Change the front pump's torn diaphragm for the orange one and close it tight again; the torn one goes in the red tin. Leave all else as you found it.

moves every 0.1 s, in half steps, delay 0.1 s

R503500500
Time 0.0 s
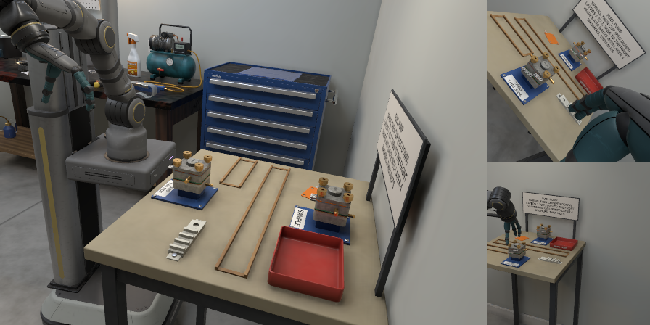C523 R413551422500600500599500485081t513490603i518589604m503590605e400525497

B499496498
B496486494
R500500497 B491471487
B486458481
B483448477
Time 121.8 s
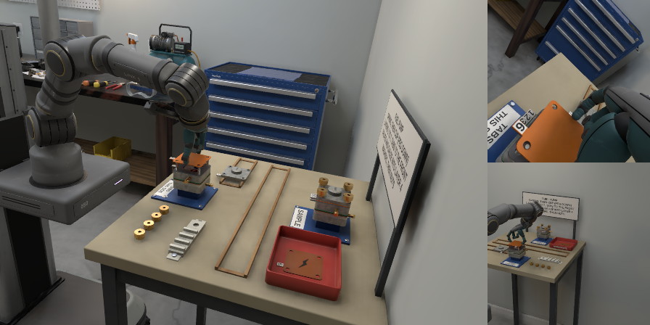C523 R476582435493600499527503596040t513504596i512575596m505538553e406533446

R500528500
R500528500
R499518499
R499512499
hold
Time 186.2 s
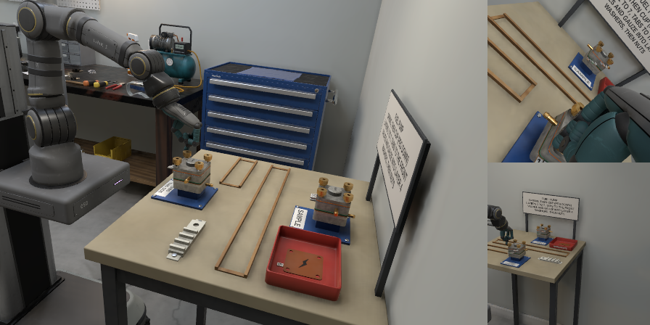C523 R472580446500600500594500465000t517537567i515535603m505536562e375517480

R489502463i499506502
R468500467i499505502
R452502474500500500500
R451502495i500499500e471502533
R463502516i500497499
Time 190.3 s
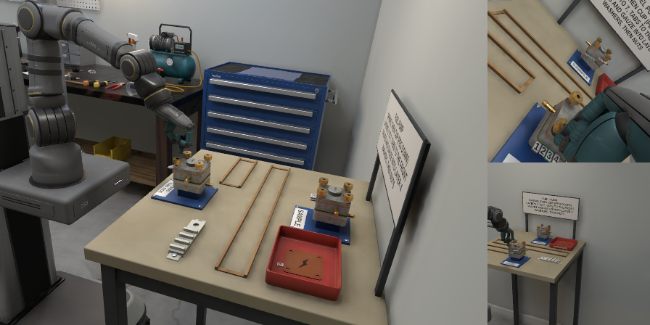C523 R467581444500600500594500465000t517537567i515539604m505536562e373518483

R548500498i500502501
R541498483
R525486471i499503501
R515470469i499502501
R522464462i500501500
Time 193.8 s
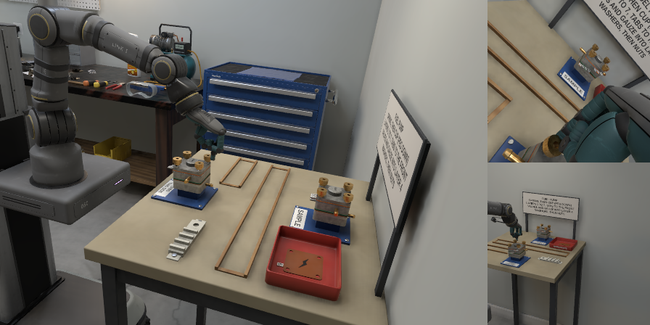C523 R486580438500600500594500465000t517537568i514544606m505536562e387518468

R463502516i500497499
R487500529i501493498
R511500534i501492498
R533500532i501492498
R548500521
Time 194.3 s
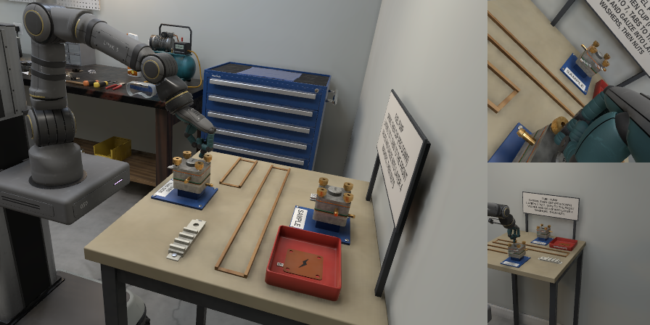C523 R481581441500600500593500464000t517537568i515538604m505536562e383518473

R545502501i500501501
R534500484i499503501
R512500469i499504501
R488500464
R467500468
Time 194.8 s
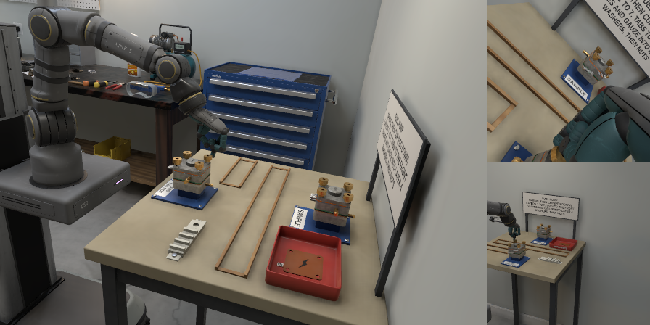C523 R487581441500600500594500465000t517537567i515537604m505536562e388519468

R451502475i499503501
R451502495i500501500
R461502515i500498500
R477500519i500497499
Ri500497499
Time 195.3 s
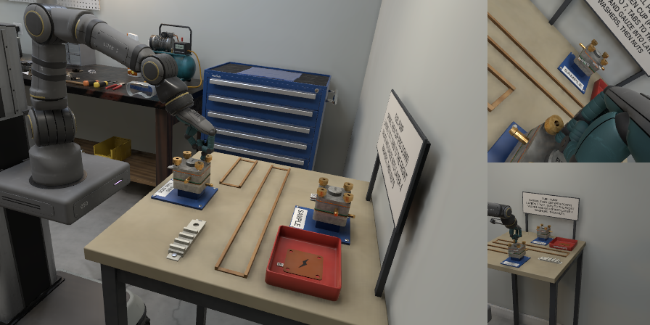C523 R480581438500600500593500464000t517537568i514543605m505536562e384518472

hold
Ri500499500
hold
hold
R511498512
R524498522
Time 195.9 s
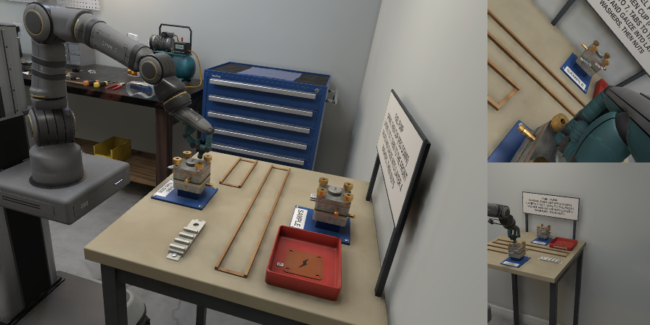C523 R479581439500600500594500465000t517537568i514541605m505536562e382517473

R539500523
R548500515
R544500497
R533500479
R509502469i499505502
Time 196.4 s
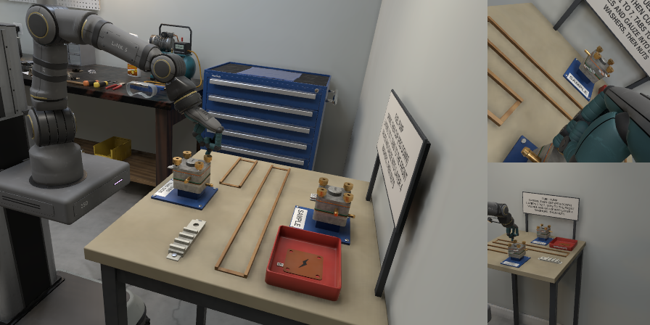C523 R485581443500600500594500465000t517537567i515537603m505536562e386518470

R487500463
R467500471i500503501
R452500479i500501500
R453502498
R464502515i500495499
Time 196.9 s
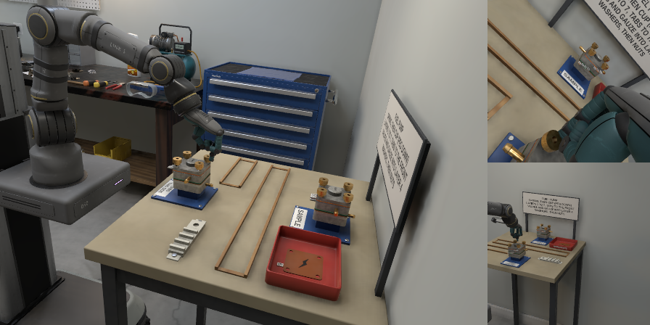C523 R484581437500600500594500465000t517537568i514547606m505536562e386518469

R489500529
R515500536i500497499
R536500529
R548500518i500499500
R544500500i500502501e528508460
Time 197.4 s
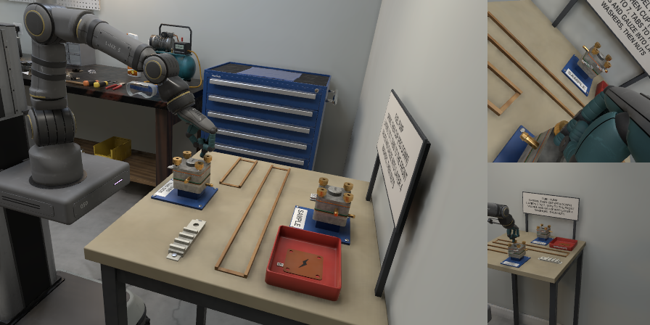C523 R482581441500600500594500465000t517537568i515537603m505536562e384518472

R533500482i499505502
R509500469
R487500463i499504501
R467500468i499504501
R452502476
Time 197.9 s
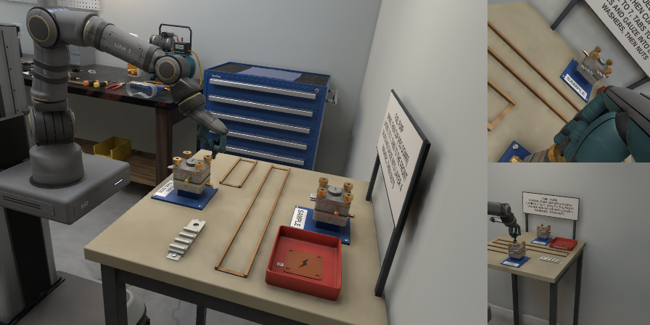C523 R487581440500600500594500465000t517537568i514541605m505536562e387519467

R452502499
R463502519i501496499
R489500532i500497499
R513500534
R536500526i500501500
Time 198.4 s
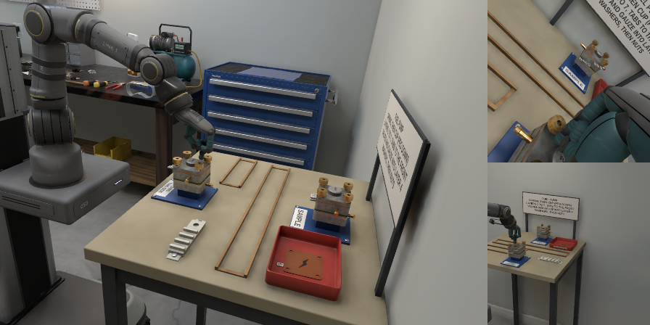C523 R480581439500600500594500465000t517537568i515540604m505536562e383518473

R546500514
R547500497i500502501
R536502480i499505502
R509502466i499505502
R487498463i499502501
